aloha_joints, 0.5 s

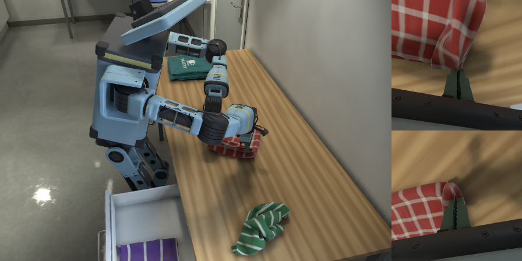R joints 95 21 -106 82 77 -66 82, 519 -102 846, 11 1 -99, -27 -96 -4, 3. L joints 98 2 -112 96 -100 69 -99, 353 -47 850, 1 1 -100, -28 -96 -1, 3. Torso joints 487. Base. Camera 316 -1237 1893, -3 77 -64, 100 4 0
[1.705, 0.034, -1.963, 1.675, -1.753, 1.206, -1.721, 0.03, 1.656, 0.374, -1.855, 1.440, 1.345, -1.157, 1.431, 0.03, 0.487, 0.000, 0.000, 0.000]

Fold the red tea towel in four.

[1.782, 0.191, -1.944, 1.815, -1.718, 1.226, -1.763, 0.00, 1.709, 0.273, -1.849, 1.437, 1.289, -1.165, 1.554, 0.02, 0.487, 0.000, 0.000, 0.000]
